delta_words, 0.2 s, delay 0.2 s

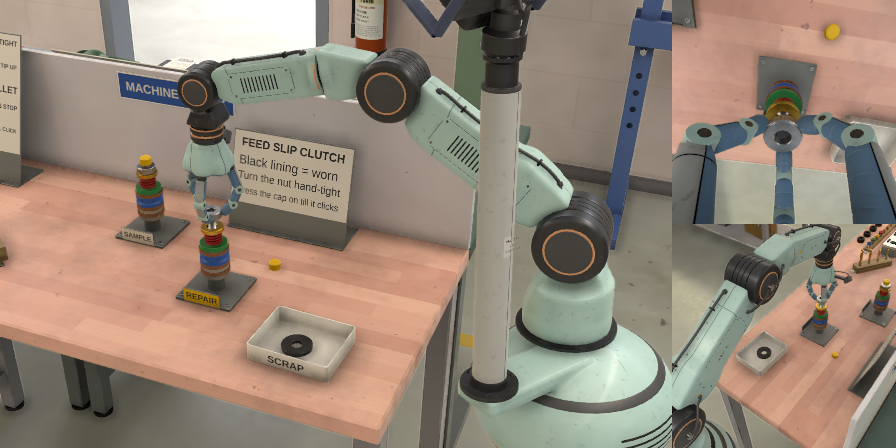R -229 817 1447, -1 100 0, 72 1 -69, 34, tips 0 -26 145, 21 12 145, -21 12 145. Base. Camera 1000, 0 50 86, 100 -1 0

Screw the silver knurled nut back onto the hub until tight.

R down 14 ccw 1 close 15t500513495i482492492m518490491 B500500500
